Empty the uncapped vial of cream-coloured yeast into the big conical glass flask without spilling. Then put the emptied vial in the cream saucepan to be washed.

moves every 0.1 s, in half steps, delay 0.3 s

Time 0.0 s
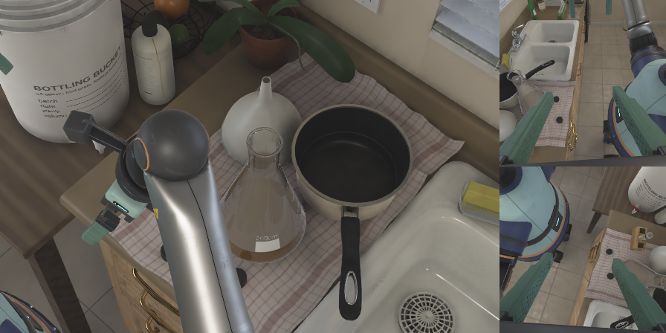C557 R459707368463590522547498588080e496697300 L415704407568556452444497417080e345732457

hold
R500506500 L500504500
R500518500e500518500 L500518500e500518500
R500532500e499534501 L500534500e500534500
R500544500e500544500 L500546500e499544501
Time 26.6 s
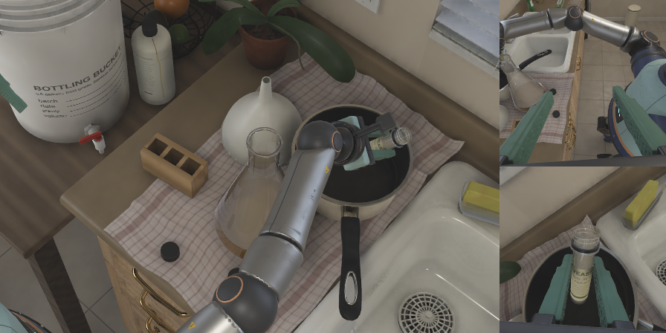C557 R561790449558568546527537411026e500749355 L415725407568556452444497417080e345753457

hold
hold
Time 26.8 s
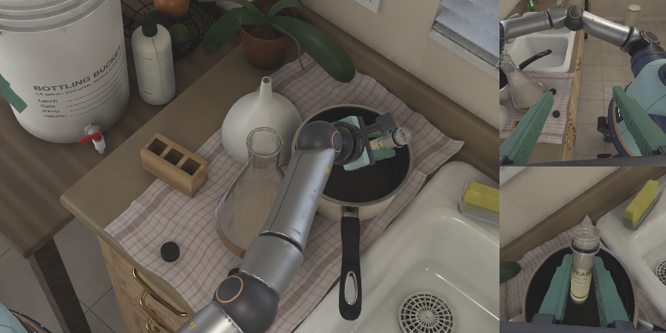C557 R561790449558568546527537411026e500749355 L415725407568556452444497417080e345753457

hold
hold
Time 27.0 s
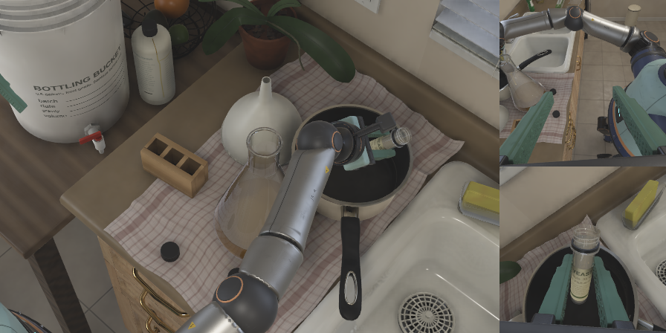C557 R561790449558568546527537411026e500749355 L415725407568556452444497417080e345753457

hold
hold
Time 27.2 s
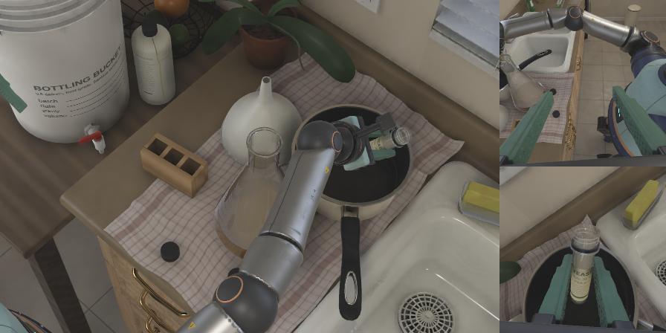C557 R561790449558568546527537411026e500749355 L415725407568556452444497417080e345753457

hold
hold
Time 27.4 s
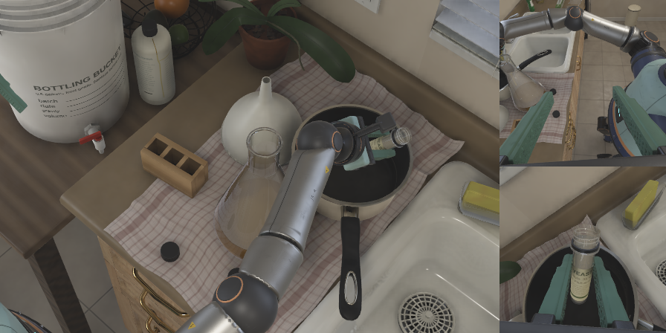C557 R561790449558568546527537411026e500749355 L415725407568556452444497417080e345753457

hold
hold
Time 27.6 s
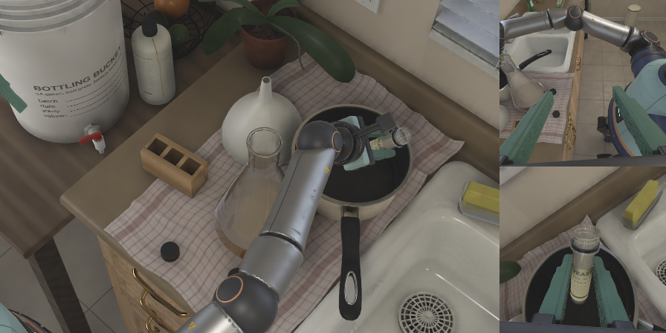C557 R561790449558568546527537411026e500749355 L415725407568556452444497417080e345753457

hold
hold
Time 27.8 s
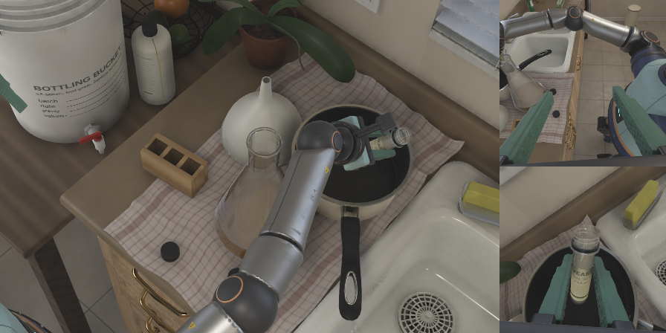C557 R561790449558568546527537411026e500749355 L415725407568556452444497417080e345753457

hold
hold
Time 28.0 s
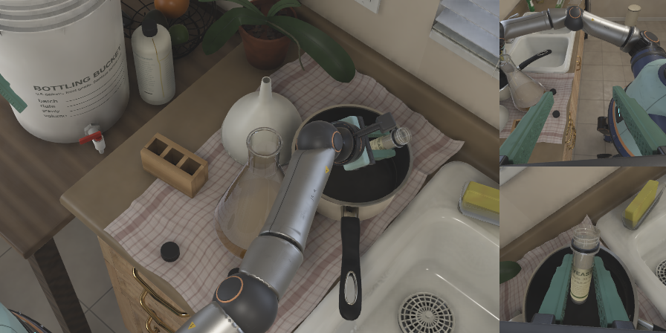C557 R561790449558568546527537411026e500749355 L415725407568556452444497417080e345753457

hold
hold
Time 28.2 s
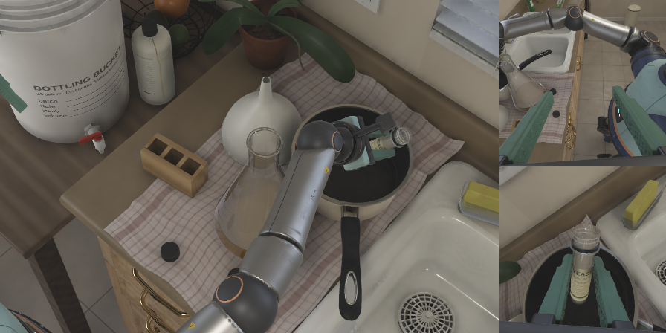C557 R561790449558568546527537411026e500749355 L415725407568556452444497417080e345753457

hold
hold
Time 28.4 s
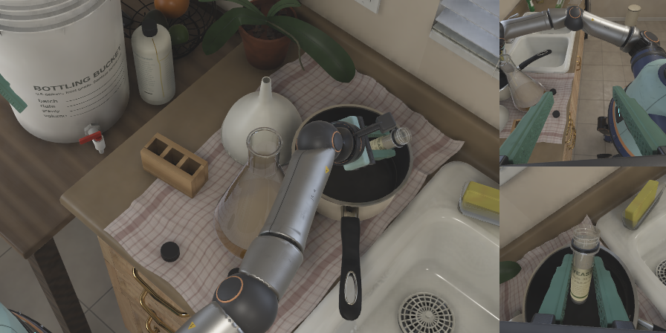C557 R561790449558568546527537411026e500749355 L415725407568556452444497417080e345753457

hold
hold
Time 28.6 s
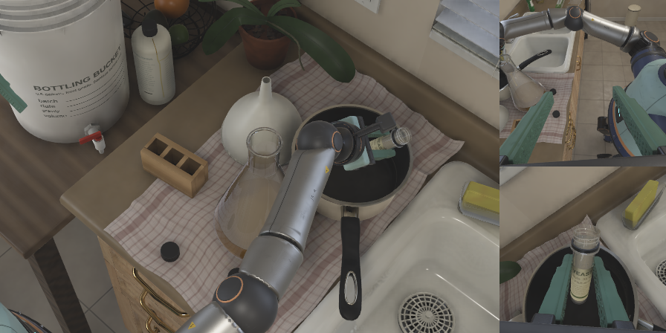C557 R561790449558568546527537411026e500749355 L415725407568556452444497417080e345753457

hold
hold
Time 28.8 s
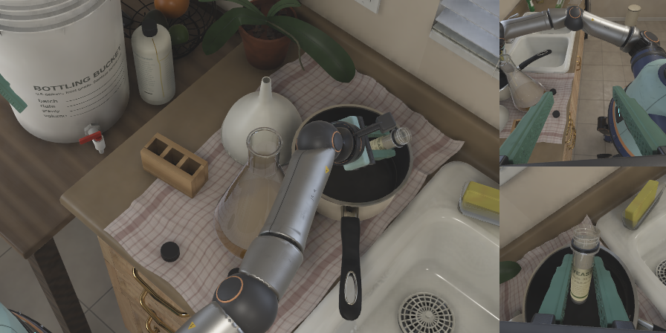C557 R561790449558568546527537411026e500749355 L415725407568556452444497417080e345753457

hold
hold
